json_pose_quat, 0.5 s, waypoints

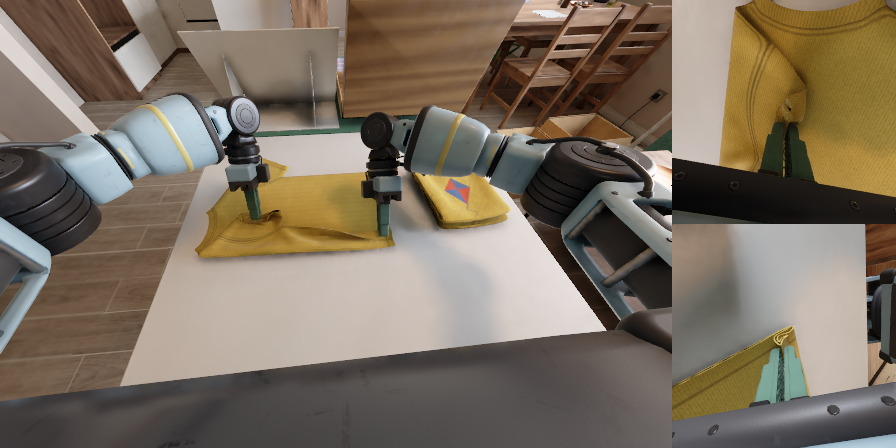R 478 -142 823, -65 1 -76, -76 2 65, 4. L 553 149 826, -47 1 -88, 88 -2 -47, 4. Base. Head -6 54. Camera 205 -7 1245, 58 -6 -81, -10 -100 0
{"right": {"position": [0.478, -0.142, 0.823], "rotation": [0.243, 0.657, -0.670, -0.244], "gripper": 0.004}, "left": {"position": [0.553, 0.149, 0.826], "rotation": [0.173, -0.694, -0.678, 0.168], "gripper": 0.004}, "base": [0.000, 0.000, 0.000], "head": [-0.100, 0.948]}

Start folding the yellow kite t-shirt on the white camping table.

{"right": {"position": [0.479, -0.142, 0.823], "rotation": [0.244, 0.657, -0.670, -0.244], "gripper": 0.019}, "left": {"position": [0.555, 0.149, 0.828], "rotation": [0.173, -0.694, -0.678, 0.169], "gripper": 0.014}}
